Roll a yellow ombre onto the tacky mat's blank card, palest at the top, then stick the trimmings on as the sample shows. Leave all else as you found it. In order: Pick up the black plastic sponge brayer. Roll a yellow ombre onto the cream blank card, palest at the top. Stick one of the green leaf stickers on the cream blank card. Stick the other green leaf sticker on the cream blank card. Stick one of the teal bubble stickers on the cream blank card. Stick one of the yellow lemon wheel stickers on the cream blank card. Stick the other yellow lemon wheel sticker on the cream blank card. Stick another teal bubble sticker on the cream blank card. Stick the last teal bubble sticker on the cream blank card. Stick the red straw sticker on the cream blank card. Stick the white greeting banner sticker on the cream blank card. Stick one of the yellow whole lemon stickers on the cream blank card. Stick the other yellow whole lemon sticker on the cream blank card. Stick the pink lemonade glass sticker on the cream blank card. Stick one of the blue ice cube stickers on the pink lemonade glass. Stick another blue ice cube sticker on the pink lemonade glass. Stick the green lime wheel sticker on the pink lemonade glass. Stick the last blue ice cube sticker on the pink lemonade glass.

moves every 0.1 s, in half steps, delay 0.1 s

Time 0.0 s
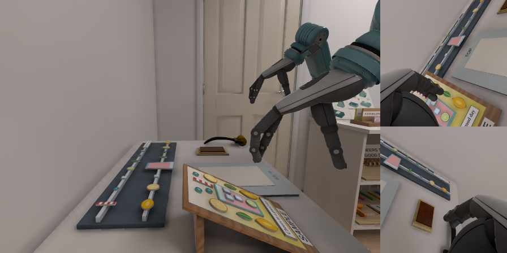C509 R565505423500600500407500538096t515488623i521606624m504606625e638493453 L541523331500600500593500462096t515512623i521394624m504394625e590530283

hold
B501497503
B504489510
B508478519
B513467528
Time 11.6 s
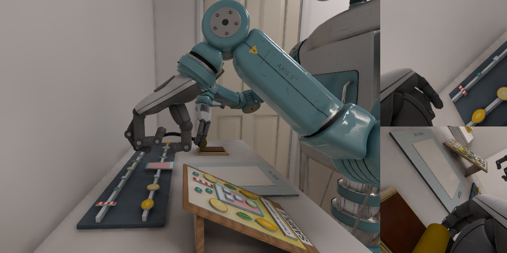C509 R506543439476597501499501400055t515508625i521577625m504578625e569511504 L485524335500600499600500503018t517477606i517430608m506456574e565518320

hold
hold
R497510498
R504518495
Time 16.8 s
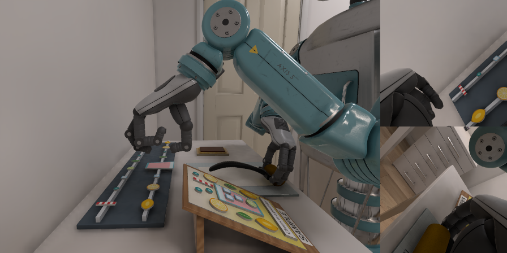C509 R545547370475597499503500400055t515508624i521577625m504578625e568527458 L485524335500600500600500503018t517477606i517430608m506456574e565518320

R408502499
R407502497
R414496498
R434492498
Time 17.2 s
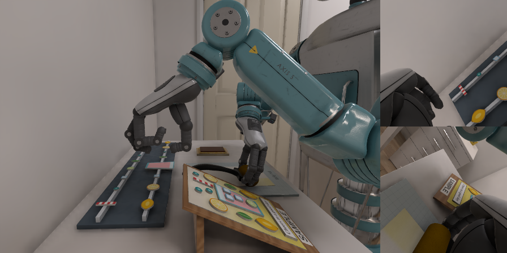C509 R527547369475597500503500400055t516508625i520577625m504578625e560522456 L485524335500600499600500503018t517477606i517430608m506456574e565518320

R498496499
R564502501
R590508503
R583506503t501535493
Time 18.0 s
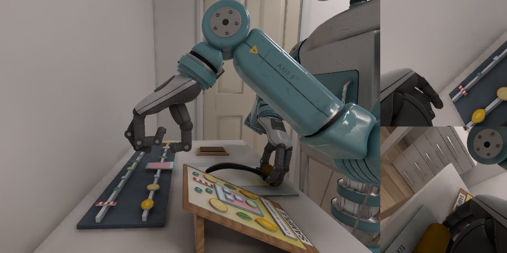C509 R545547370475597499503500400055t516508624i520578625m504578625e567527459 L485524335500600500600500503018t517477606i517430608m506456574e565518320

R407502497500498500500
R400502497e467474488
R400502497t500535493
R402502497
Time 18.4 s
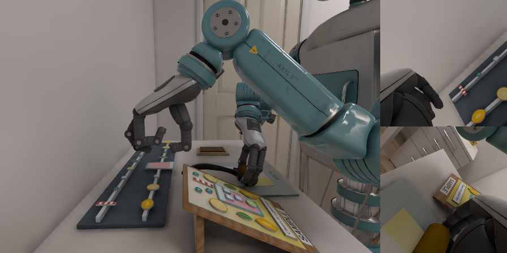C509 R526547369475597499503500400055t516508624i520577625m504578625e560522456 L485524335500600499600500503018t517477606i517430608m506456574e565518320

R411496498
R426490499
R456490499
hold
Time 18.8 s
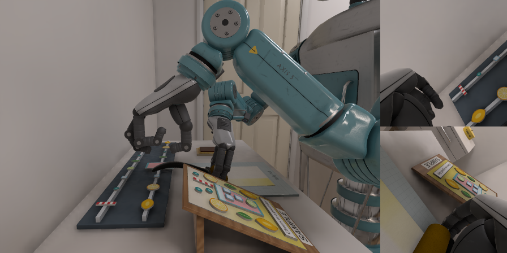C509 R511546369475597499503500400055t515508624i520577625m504578625e554516453 L485524335500600499600500503018t517477606i517430608m506456574e565518320

hold
hold
hold
R546506499
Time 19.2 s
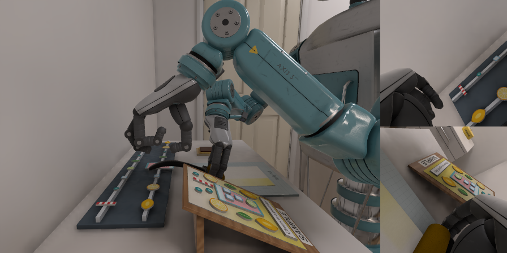C509 R511546369475597499503500400055t515508624i520577625m504578625e554516453 L485524335500600499600500503018t517477606i517430608m506456574e565518320

R592510501
R618510504
R618506504
R618504504
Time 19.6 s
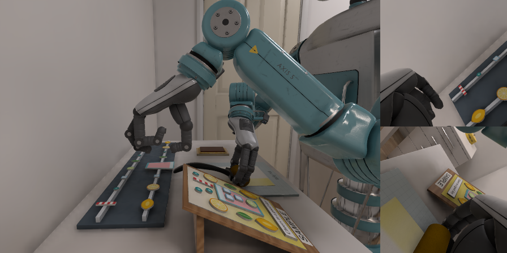C509 R532547369474597499503500400055t514508624i520577625m504578625e562524457 L485524335500600500600500503018t517477606i517430608m506456574e565518320

R602504501
R524502501
R440502497
R388504496
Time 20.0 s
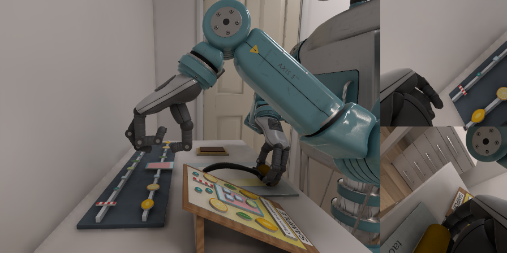C509 R539547369475597499503500400055t514508624i520577625m504578625e565525458 L485524335500600500600500503018t517477606i517430608m506456574e565518320

R382502496
R384502498t504536494
R384502498
R388502499
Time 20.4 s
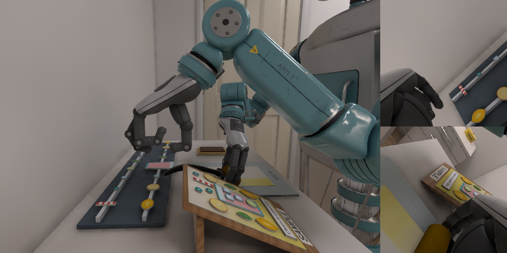C509 R515547368475597499504500400055t514508624i520577625m504578625e555517454 L485524335500600499600500503018t517477606i517430608m506456574e565518320

R398498499
R431486498e464454485
R465474504e472466501
R489470522e486486522
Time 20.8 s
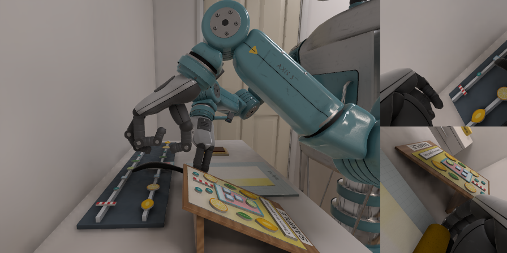C509 R500545368475597499503500400055t515507624i520577625m504578625e548508450 L485524335500600499600500503018t517477606i517430608m506456574e565518320

R501476546500502500500
R507484578
R507492603500502500500
R509496614500502500500
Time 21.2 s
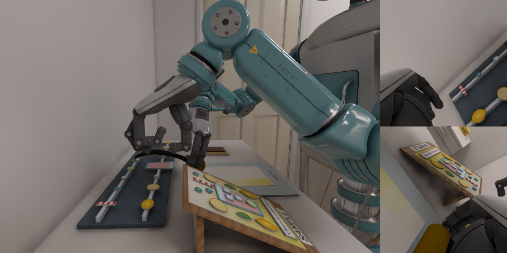C509 R501541383475597499502500400055t515507624i520577625m504578625e549510464 L485524335500600500600500503018t517477606i517430608m506456574e565518320

R509498617500502500500
R509502617
R508502616
R508500616500502500500
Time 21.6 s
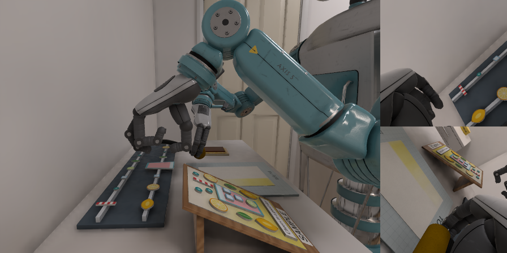C509 R502541407475597499501499400055t515507624i520577625m504578625e556512484 L485524335500600500600500503018t517477606i517430608m506456574e565518320

R509500614
R509504612501502498500
R507508603501502498500
R505510579
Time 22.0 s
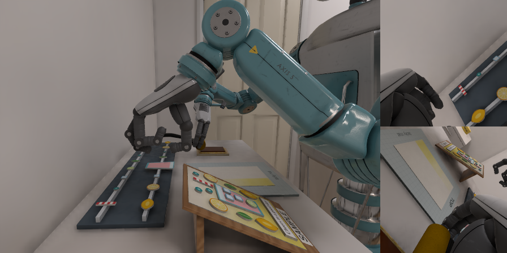C509 R504541430475597499500499400055t515507624i520577625m504578625e565510501 L485524335500600500600500503018t517477606i517430608m506456574e565518320

R505512554
R504518528
R510520510
R543514500
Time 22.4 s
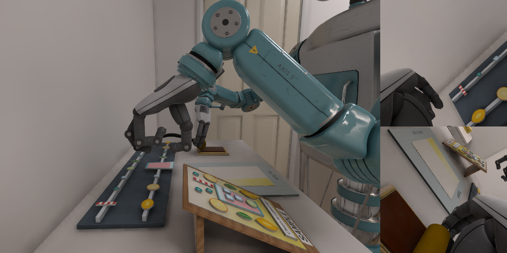C509 R506545438475597500499499400055t515507624i520577625m504578625e569509506 L485524335500600500600500503018t517477606i517430608m506456574e565518320

R580506497
R600504497
R593500500
R548488499
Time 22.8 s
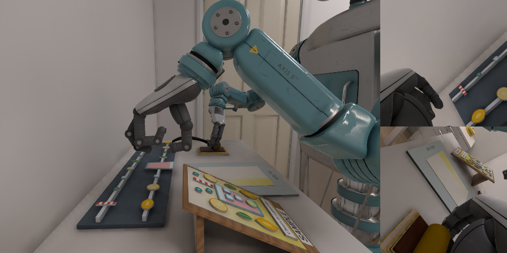C509 R523545438474597500499500400055t515507624i520577625m504577625e580508514 L485524335500600500600500503018t517477606i517430608m506456574e565518320

R494478498
R443480499
R419492501501500498500
R414504501
